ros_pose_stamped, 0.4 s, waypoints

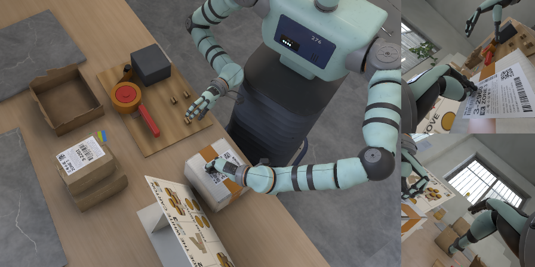R 419 -154 166, 83 -7 -56, 56 -5 83, 81, tips 12 -10 103, 17 88 105, 3 89 105. L 515 -13 115, 9 -41 -91, -20 88 -42, 0, tips 12 -42 100, 21 -39 105, 3 -40 104. Base. Camera 999 182 1282, -42 -23 -88, -60 80 8
right_pose: {position: {x: 0.4193, y: -0.1539, z: 0.1659}, orientation: {x: 0.651, y: 0.597, z: 0.319, w: 0.345}}
right_gripper: {position: 0.0806}
right_thumb: {thumb_x: 0.0124, thumb_y: -0.0103, thumb_z: 0.1033}
right_index: {index_x: 0.0174, index_y: 0.0876, index_z: 0.1047}
right_middle: {middle_x: 0.0032, middle_y: 0.0892, middle_z: 0.1052}
left_pose: {position: {x: 0.5150, y: -0.0130, z: 0.1155}, orientation: {x: -0.108, y: 0.970, z: -0.216, w: 0.023}}
left_gripper: {position: 0.0000}
left_thumb: {thumb_x: 0.0121, thumb_y: -0.0422, thumb_z: 0.1003}
left_index: {index_x: 0.0213, index_y: -0.0389, index_z: 0.1045}
left_middle: {middle_x: 0.0030, middle_y: -0.0398, middle_z: 0.1040}
base: {forward: 0.0000, left: 0.0000, turn_left: 0.000}

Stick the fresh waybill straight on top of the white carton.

right_pose: {position: {x: 0.4198, y: -0.1540, z: 0.1657}, orientation: {x: 0.651, y: 0.597, z: 0.319, w: 0.345}}
right_thumb: {thumb_x: 0.0125, thumb_y: -0.0103, thumb_z: 0.1034}
right_index: {index_x: 0.0175, index_y: 0.0896, index_z: 0.1046}
right_middle: {middle_x: 0.0032, middle_y: 0.0894, middle_z: 0.1052}
left_pose: {position: {x: 0.5160, y: -0.0178, z: 0.1129}, orientation: {x: -0.109, y: 0.970, z: -0.216, w: 0.023}}
left_thumb: {thumb_x: 0.0081, thumb_y: -0.0392, thumb_z: 0.1003}
left_index: {index_x: 0.0220, index_y: -0.0402, index_z: 0.1052}
left_middle: {middle_x: 0.0030, middle_y: -0.0407, middle_z: 0.1050}
base: {forward: 0.0001, left: -0.0001, turn_left: 0.000}
